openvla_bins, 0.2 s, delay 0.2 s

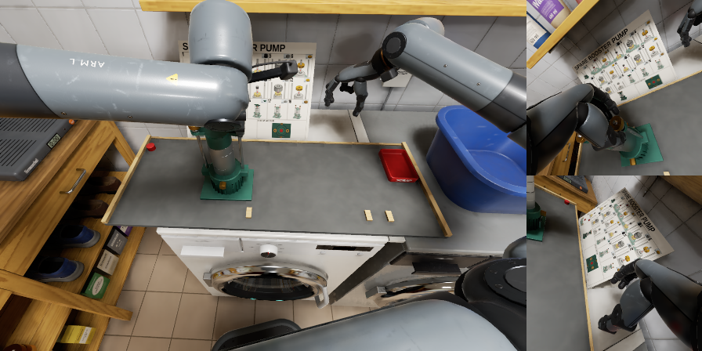R 228 -201 646, 1 62 78, -74 -52 43, 67, tips 16 5 124, 27 88 125, 6 89 125, -13 41 67. L -55 -113 484, 1 63 78, 23 75 -62, 33, tips 17 -22 124, 26 -71 124, 6 -72 124, -13 -40 66. Base. Head -12 52. Camera 547, 0 -62 -78

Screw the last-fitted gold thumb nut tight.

128 128 128 128 128 128 181 128 128 128 128 128 128 128 128 128 128 128 128 128 128 128 129 128 126 88 128 128 128 128 128 128 128 128 128 128 128 128 128 128 128 128 128
